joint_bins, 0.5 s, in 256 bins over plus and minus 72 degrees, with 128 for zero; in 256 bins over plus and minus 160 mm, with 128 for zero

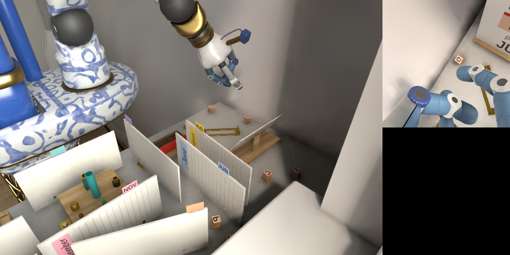R joints 91 17 24 127 59 22 60, 317 -382 146, 54 -22 -81, -84 -3 -55, 32, tips 0 26 109, 20 12 147, -20 12 147. Torso joints 473. Base. Camera -192 -813 470, 51 63 -59, 76 -65 -5

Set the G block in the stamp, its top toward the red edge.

139 167 130 110 133 140 106 57 128 128 128 128 128 128 128 128 128 129 128 128 128
